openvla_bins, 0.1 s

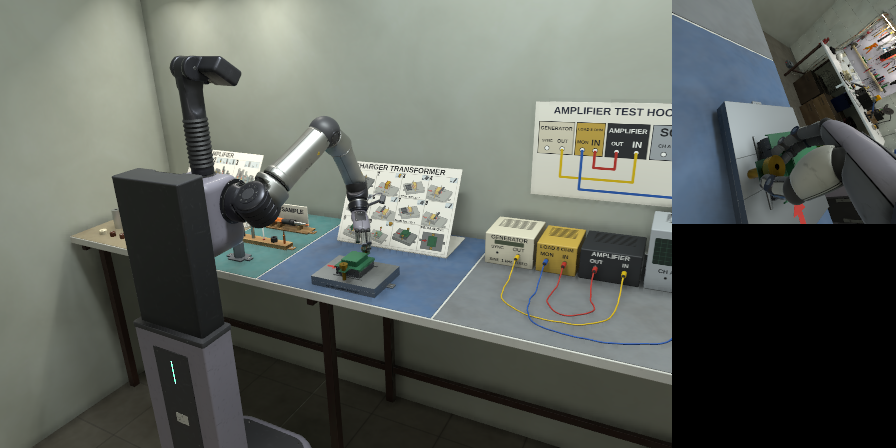R 93 72 1754, 6 94 35, 4 35 -94, 22, tips 12 21 104, 20 56 105, 6 57 105, -8 36 47. Base. Camera 766, -6 -94 -35

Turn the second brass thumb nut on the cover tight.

129 128 128 125 88 114 94 128 128 128 128 128 128 128 130 128 128 128 131 128 128 128
